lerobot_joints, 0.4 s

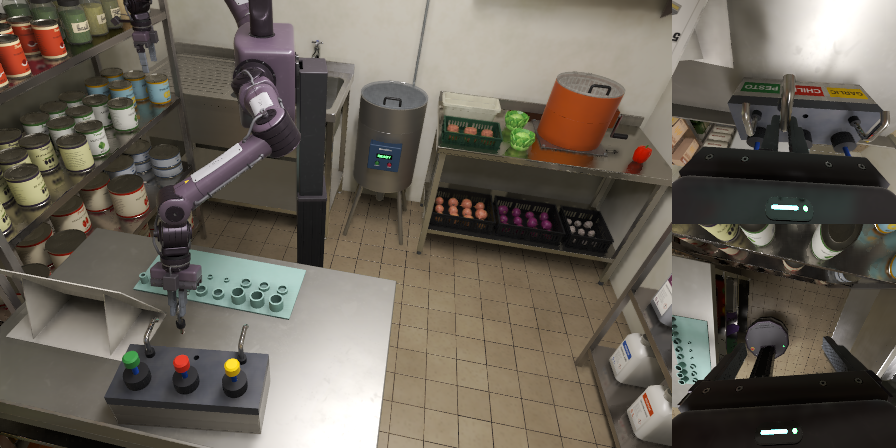R joints -35 144 46 99 -79 40 140, 484 -240 504, 0 0 -100, 0 -100 0, 110. L joints 70 108 -98 91 -54 -13 -25, 255 701 223, 5 35 -94, -99 16 1, 12. Torso joints 900. Base. Camera -27 1449 1109, -10 -77 -63, -99 9 6
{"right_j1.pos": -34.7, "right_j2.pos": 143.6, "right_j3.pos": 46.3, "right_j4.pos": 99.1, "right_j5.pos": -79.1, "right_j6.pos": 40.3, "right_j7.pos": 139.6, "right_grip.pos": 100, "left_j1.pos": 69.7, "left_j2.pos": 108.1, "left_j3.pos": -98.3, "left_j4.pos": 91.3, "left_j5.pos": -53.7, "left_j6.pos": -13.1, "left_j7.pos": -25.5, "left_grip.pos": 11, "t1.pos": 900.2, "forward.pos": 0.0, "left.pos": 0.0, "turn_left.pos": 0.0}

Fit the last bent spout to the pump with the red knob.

{"right_j1.pos": -34.7, "right_j2.pos": 143.6, "right_j3.pos": 46.2, "right_j4.pos": 99.0, "right_j5.pos": -79.0, "right_j6.pos": 40.3, "right_j7.pos": 139.5, "right_grip.pos": 100, "left_j1.pos": 67.3, "left_j2.pos": 108.9, "left_j3.pos": -98.2, "left_j4.pos": 79.3, "left_j5.pos": -50.6, "left_j6.pos": -4.6, "left_j7.pos": -33.7, "left_grip.pos": 7, "t1.pos": 900.2, "forward.pos": 0.0, "left.pos": 0.2, "turn_left.pos": 0.0}
